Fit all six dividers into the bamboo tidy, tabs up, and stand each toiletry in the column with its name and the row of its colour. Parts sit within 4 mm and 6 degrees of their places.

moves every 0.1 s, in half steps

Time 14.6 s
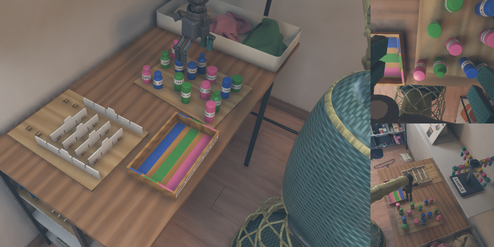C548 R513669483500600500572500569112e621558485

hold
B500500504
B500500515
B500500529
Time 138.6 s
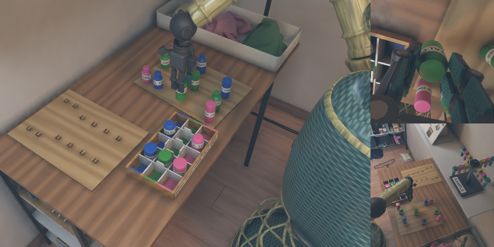C548 R504694472500600500551500586040e602573501

R507490397e484478449
R509488398e484478449
R509490401e484480449
R507490402e484482449
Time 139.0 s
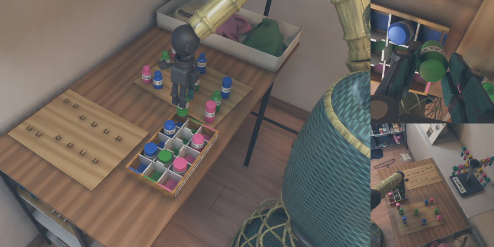C548 R505692450500600501551499586040e598568489

R507492408e483484451
R505492422e488486458
R504492438e492490468
R503496459
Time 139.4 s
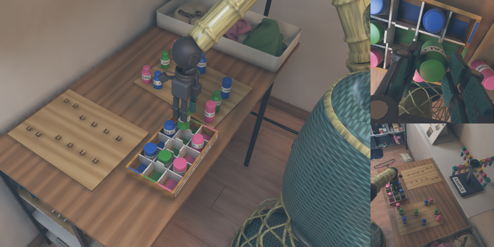C548 R506690434500600501551499586040e595565479

R501496476
R501498490
hold
hold
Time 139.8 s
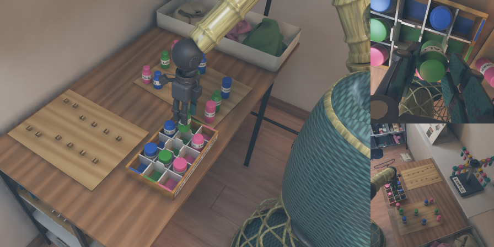C548 R506690432500600500551500586040e595564477

hold
R500510500
R500524500
R500544500
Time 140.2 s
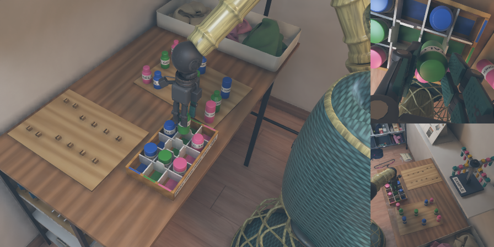C548 R506693432500600500551500586040e593565477

R500558500e469518498
R501564499
R500560500
R500548500
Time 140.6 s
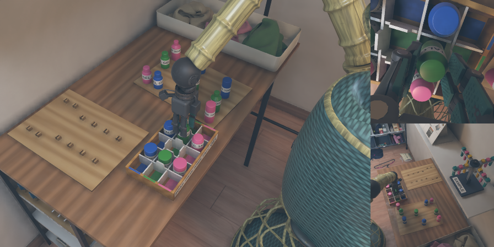C548 R506707432501600500551500586040e586569476

R500534500
R500522500
R500514500
R501508499
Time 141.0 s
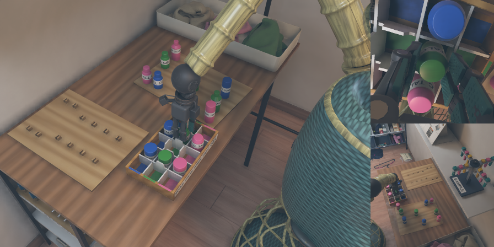C548 R506711432500600500551500586040e583571474

hold
hold
R501504499500500500510
R501504499500500500506
hold
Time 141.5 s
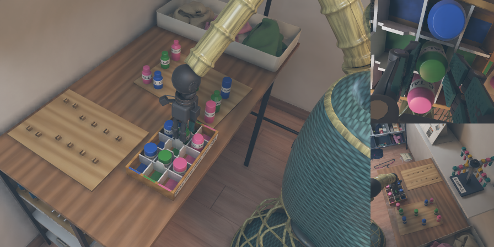C548 R506711432500600500551500586049e583571474

hold
R500494500
R500482500e510498512
R504462504499504501500
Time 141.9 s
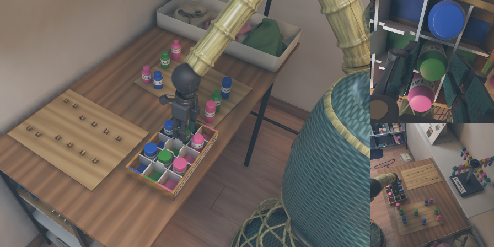C548 R506710432500600500551500586046e584570475

R513442515500512500500
R522446526500520500514
R529472536500530500500
R532494544500536500500
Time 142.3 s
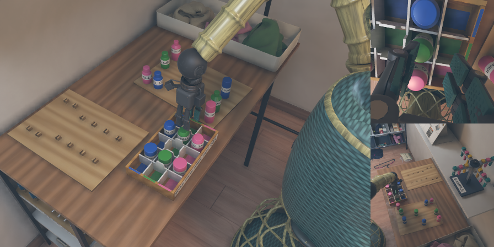C548 R511700437499600500563500577046e594564476

R534498546500536500500e535480503
R537498546499536499500
R537498546500538497500
R534500546501538499500
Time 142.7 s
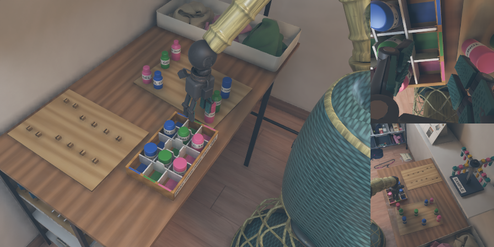C548 R519700447500600499582501557060e601560476

R535498544501536499500
R535498544500536500500
R534498546500536500500e532484495
R529500539501532499500e527488495
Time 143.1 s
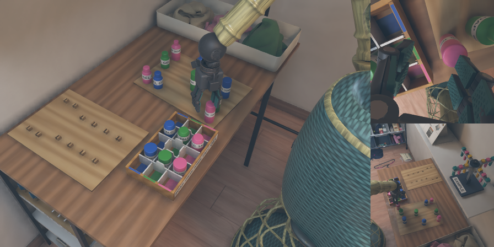C548 R526700457500600499595501531060e609556474

R525500532501524499500e520490494
R518500522500518500500e514492494
R512498514500512500500e510494495
R507498507501506499500e506496497
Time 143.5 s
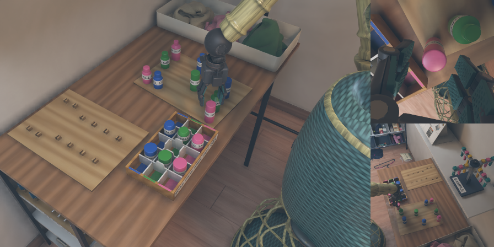C548 R531700462500600499599500517060e612554474

hold
R500500500
hold
hold
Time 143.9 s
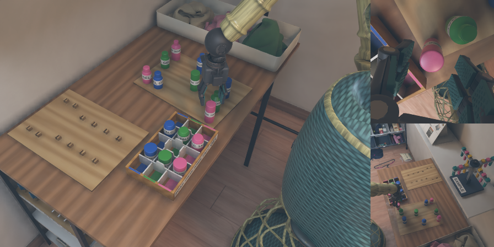C548 R531700463500600500599500516060e613554474

R500510497501500501486
R501520496
R501530496
R501532499
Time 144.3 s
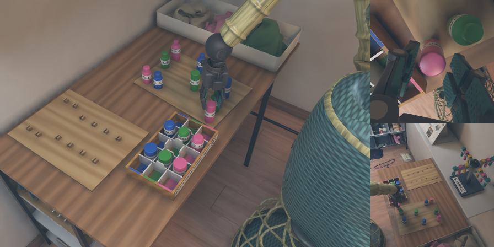C548 R531705462500600500599500516046e609555472

R500528500
R500518500
R500508500
hold
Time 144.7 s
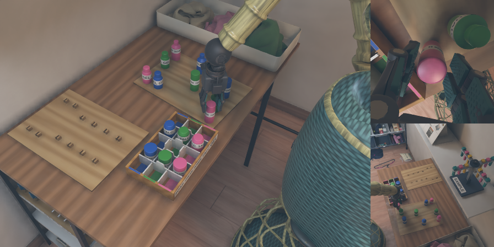C548 R531708462500600500599500516046e606556472

hold
R501500499500500500487
hold
hold
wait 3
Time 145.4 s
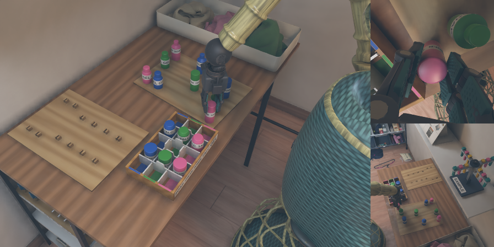C548 R532708462500600500599500516035e606556472

R499486499
R499470499
R500444500e544486512
R500424497
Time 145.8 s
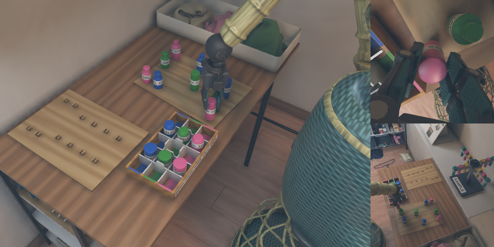C548 R531702462500600500599500516035e611554472

R494418483500492500500
R486428459500480500500
R479456441499472499500
R473484433499466499500e477508503
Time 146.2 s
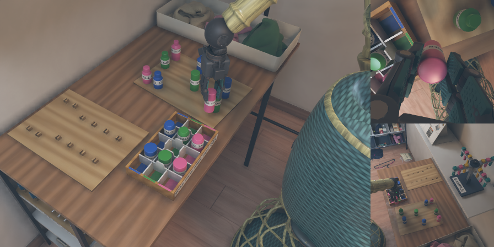C548 R529687454500600500596500529035e619551471

R471498429500464500500e465512502
R471500426500464500500
R472498424500464500500
R471498426499462501500
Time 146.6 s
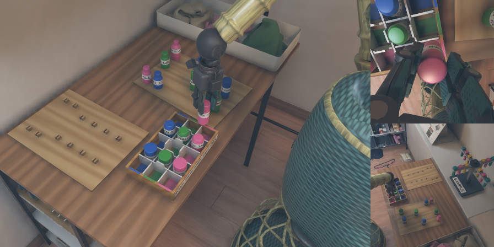C548 R522686438500600501584499554035e611553470

R471498426497462500500
R473498427499464499500e458520498
R471496429500466500500e459520494
R474496431499466501500
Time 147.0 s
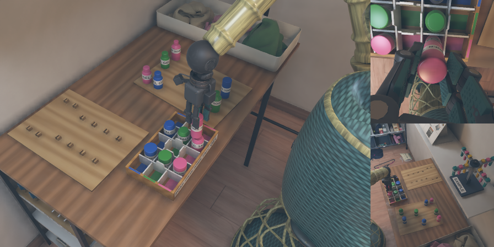C548 R516686423500600501566499575035e601557468

R479498441499472501500
R485500455500478500500
R489502471500486500500
R494506483497492500500
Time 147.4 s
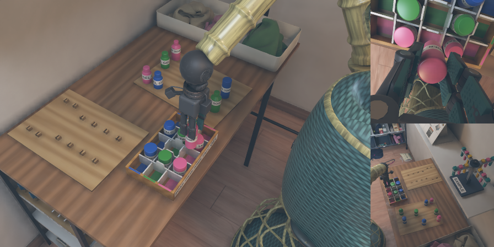C548 R512686413500600501553499585035e595559465

hold
R499500501500498500500
hold
hold
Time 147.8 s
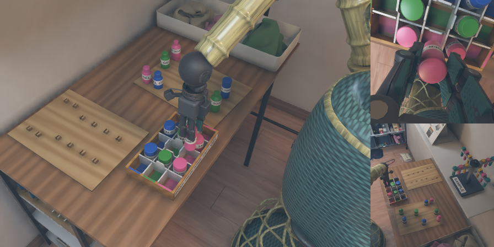C548 R511687412500600500551500586035e594560465

R500510500
R500526500
R499544499e476512494
R499558499e467516491
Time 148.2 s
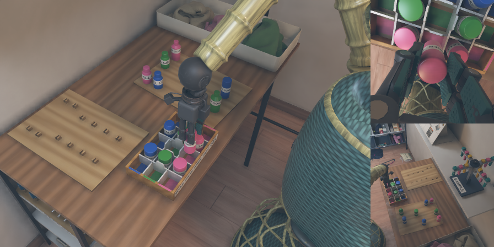C548 R511692412500600500551500586035e592562464

R500564500e466518487
R500558500e468516484
R501546499e474514487
R501534499e481512491
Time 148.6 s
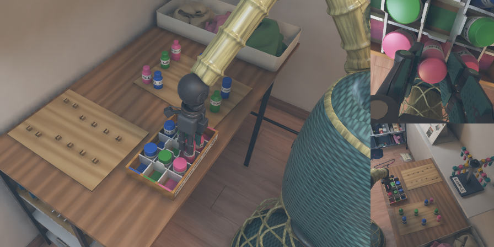C548 R511705412500600500551500586035e584565462

R500522500e487508493
R500514500e491506495
R500508500501500501500e494502497
Re499502499
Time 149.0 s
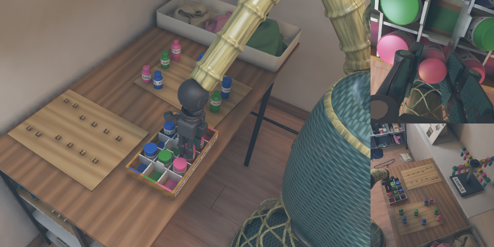C548 R511708412500600500551500586035e582566461

hold
hold
R501502501500500500506
hold
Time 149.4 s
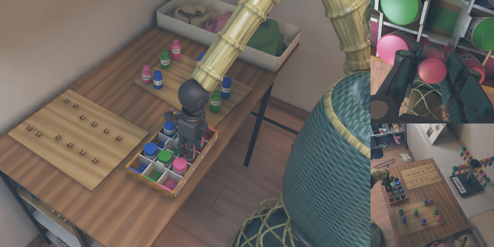C548 R511708412500600500551500586039e583567461

hold
hold
R500496500
R500486500
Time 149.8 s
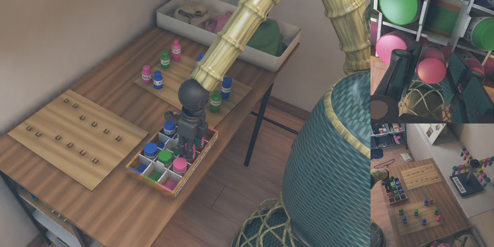C548 R511708412500600500551500586041e583567461

R501472501
R509452517
R517442538500500500519
R527462567e553484558
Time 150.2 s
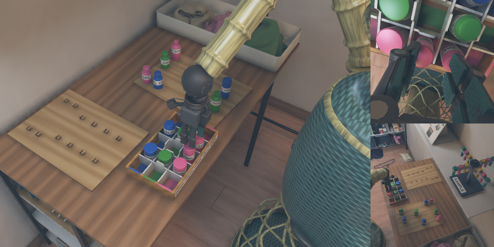C548 R514698418499600500551500586051e590563465

R535488588e549492568
R539502598e549494568
R542502598e553496564
R542502598e554498562
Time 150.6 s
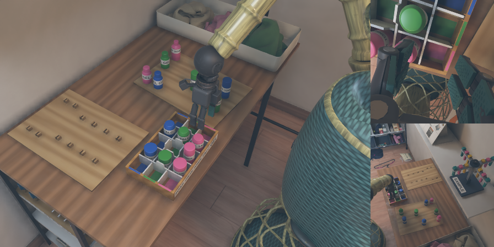C548 R523698438500600500551500586060e602561480

R542502598e555502561
R539502598e557504559
R542504598e558506558
R542502598e561506555
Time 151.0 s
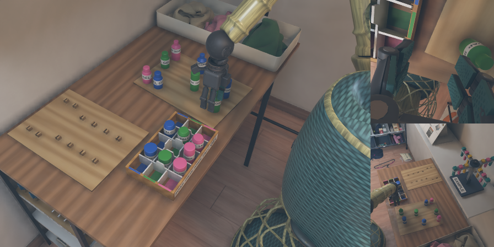C548 R532699460500600500551501586060e615562494

R541502599e562510553
R539502598e562512553
R542504598e564514552
R539504595e564516546
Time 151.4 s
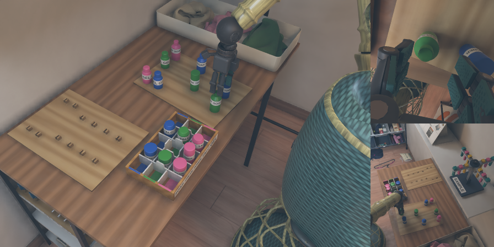C548 R542699481500600499551501586060e630565506

R536502590e561516541
R532500577e550514534
R524500562
R514500541
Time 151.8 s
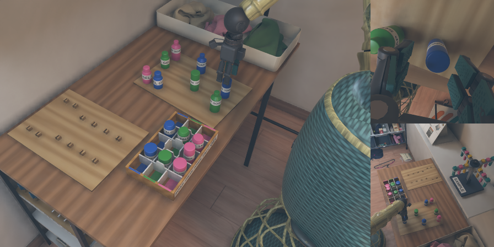C548 R548700496499600499551501586060e642569515

R508500524
R505500510
hold
hold
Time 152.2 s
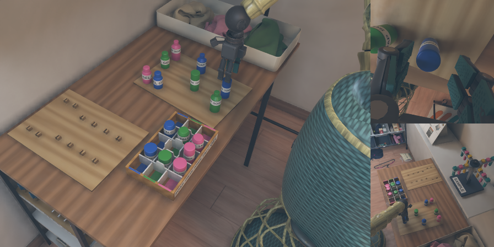C548 R549700498500600500551500586060e644569516

hold
R500508494500500500486
R501518490
R503528491
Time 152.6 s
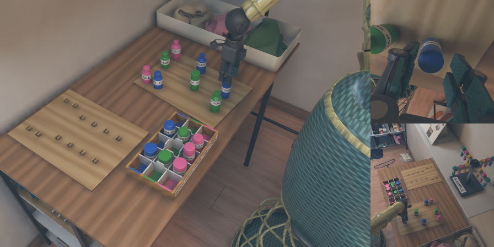C548 R549703497500600500551500586046e642569515

R500532497
R500528500e482510508
R499518499
R501508499
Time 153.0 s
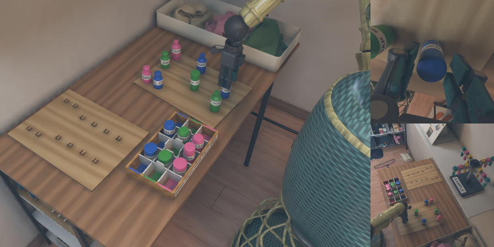C548 R550708497500600500551500586046e638570516

R501502499
hold
R499500499500500500487
hold
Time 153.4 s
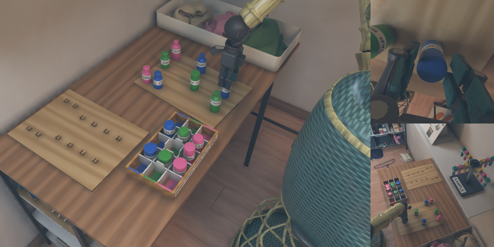C548 R550708497500600500551500586042e638570516

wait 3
R500500500500500500497
hold
hold
R500486500
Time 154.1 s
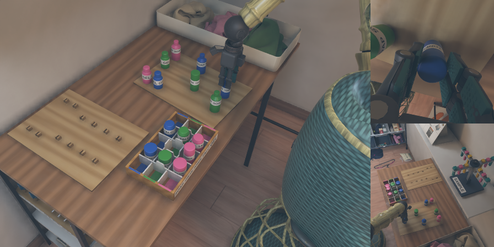C548 R550708497500600500551500586035e638570516

R500468500
R501438499
R500414497e553486490
R497400494e555486489
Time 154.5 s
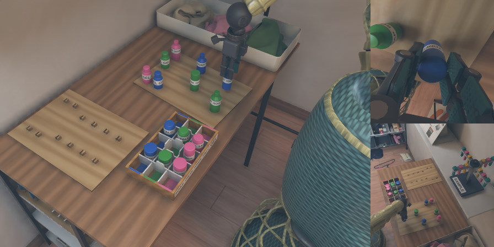C548 R549693496500600500551500586035e646568514

R490400488e542484482
R465430461e491480472
R440468432e438480463
R424496417e411484457
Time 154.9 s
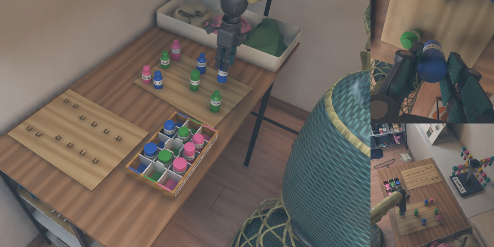C548 R540681487500600500551500586035e645563508

R426506416e405490457
R428508416e408494457
R428508416e410496456
R426508416e412500453
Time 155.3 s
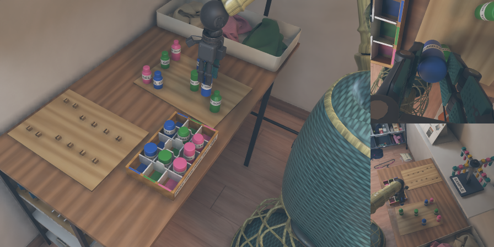C548 R524682469500600501551499586035e625561499

R426508416e414504451
R427508417e415508450
R426508416e418510450
R426508416
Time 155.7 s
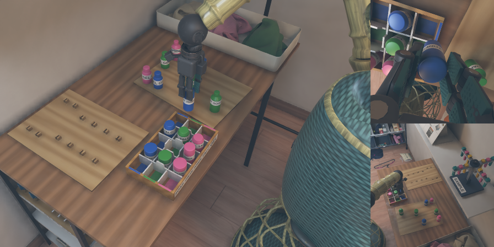C548 R510684453500600501551499586035e606562487

R427508417
R428508418e426520447
R433508423e432524452
R442508434
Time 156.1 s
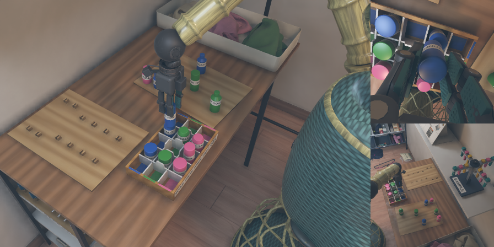C548 R493686434501600501551499586035e590566475

R453506448499500501500
R468502464
R481502479
R491500492
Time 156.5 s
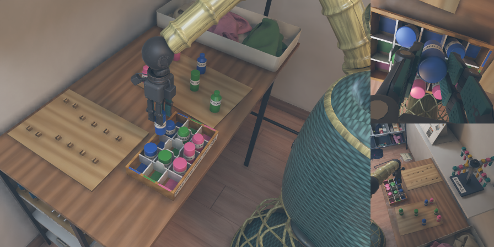C548 R486686427500600500551500586035e583569469

hold
hold
hold
R500512500
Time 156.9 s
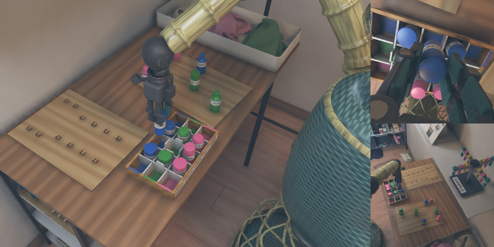C548 R486686427500600500551500586035e582569469

R500526500
R500546500
R499558499e472522498
R499564499e469524498
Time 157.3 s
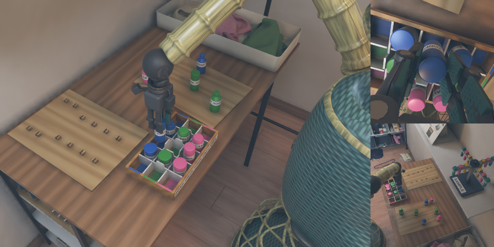C548 R486697427500600500551500586035e578572468

R500560500e472522498
R500548500e477518495
R501534499e483514495
R501524499e489510497
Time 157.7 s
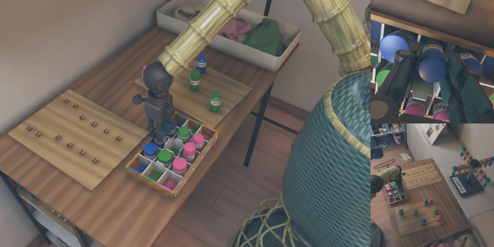C548 R486707427500600500551500586035e573576468

R501516501
hold
R500502500
hold
hold
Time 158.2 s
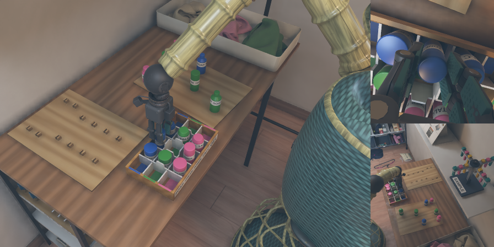C548 R486708427500600500551500586035e572577468

R500502500501500499506
hold
hold
hold
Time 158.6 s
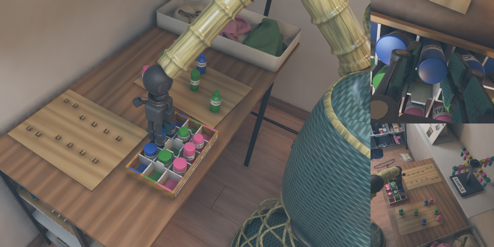C548 R486709427501600501551499586041e572577467

R500492500
R500478500
R505460510
R512444531
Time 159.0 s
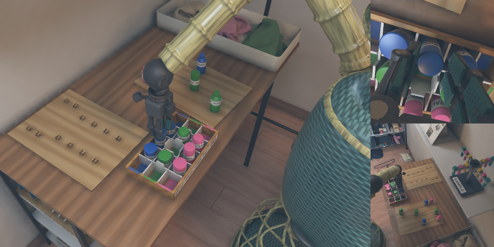C548 R487702428500600501551499586041e575575468

R521450559499500501519e548478548
R532476585e548486565
R537498601e546494568
R538504602e546498565
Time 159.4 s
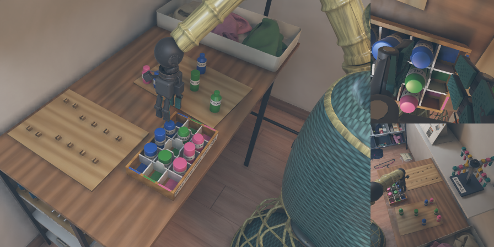C548 R494698447500600500551500586060e585571480

R538502602e546498562
R538502602e547500561
R538504602e548502560
R538504602e548506557
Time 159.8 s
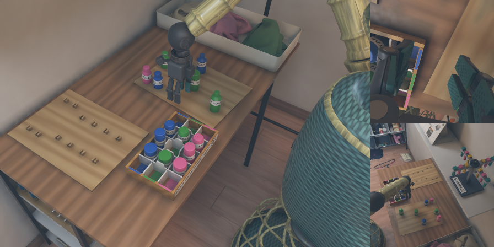C548 R503699469500600500551501586060e597571494

R538502602e550506555
R538502602e551508554
R537502601e550510552
R535502599e549512550
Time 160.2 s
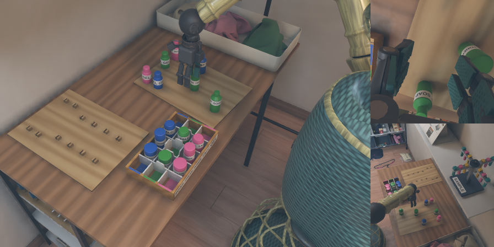C548 R511699492500600500551501586060e608573507

R532502591e545512543
R527502573e536510534
R520502552
R512500534
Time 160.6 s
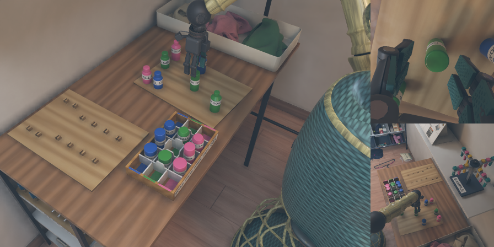C548 R517700506500600500551500586060e617576515

R506500517
hold
R500500500
hold
hold
